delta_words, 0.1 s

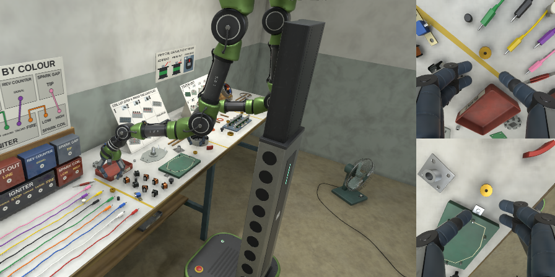R 3 829 1602, 0 100 0, 100 0 10, 38, tips 0 -28 145, 12 27 146, -12 27 146. L -370 829 1214, 0 100 0, -100 0 -10, 38, tips 0 28 145, 12 -27 147, -12 -27 146. Base. Camera 914, 4 45 89, 100 -9 0

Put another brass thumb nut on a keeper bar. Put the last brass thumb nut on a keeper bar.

R down 8 away 4 open 1t500500500i500501500m500501500 L down 6 near 2 ccw 8 open 1t500499500i500500500m500500500 B500500500
